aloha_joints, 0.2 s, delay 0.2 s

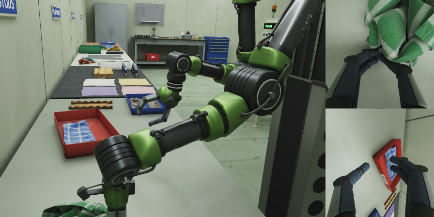R joints -14 -19 123 -2 -98 18, 438 -171 976, 71 -7 -70, 69 -6 72, 46, tips 0 -32 146, 12 31 147, -12 31 147. L joints 12 25 52 38 -89 70, 581 260 837, 0 0 -100, -5 -100 0, 0, tips 0 6 146, 12 -11 147, -12 -10 147. Torso joints 762. Base. Camera 619 836 1316, -22 -93 -29, -97 22 4
[0.217, 0.431, 0.901, 0.671, -1.551, 1.215, 0.00, 0.000, 0.006, 0.146, 0.012, -0.011, 0.147, -0.012, -0.010, 0.147, -0.240, -0.337, 2.150, -0.037, -1.716, 0.320, 0.36, 0.000, -0.032, 0.146, 0.012, 0.031, 0.147, -0.012, 0.031, 0.147, 0.762, 0.000, 0.000, 0.000]

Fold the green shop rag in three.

[0.212, 0.427, 0.903, 0.670, -1.547, 1.219, 0.00, 0.000, 0.003, 0.145, 0.012, -0.007, 0.146, -0.012, -0.001, 0.146, -0.239, -0.335, 2.150, -0.037, -1.718, 0.320, 0.37, 0.000, -0.032, 0.146, 0.012, 0.031, 0.147, -0.012, 0.031, 0.147, 0.761, 0.000, 0.000, 0.000]
